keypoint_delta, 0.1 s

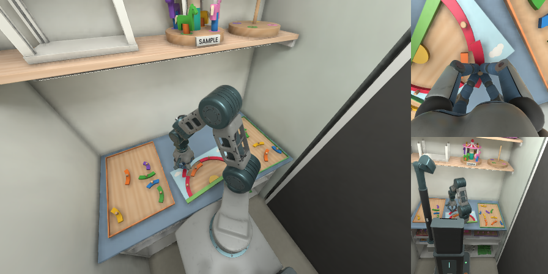R -117 699 430, 0 100 0, -54 0 84, 7, tips 0 -12 157, 14 0 157, 0 14 158, -12 0 157. Base. Camera 783, 0 73 69, 100 0 0

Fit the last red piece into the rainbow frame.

R521500515493500505507500496t500509495i486500493m500484491r514500492 B500500500
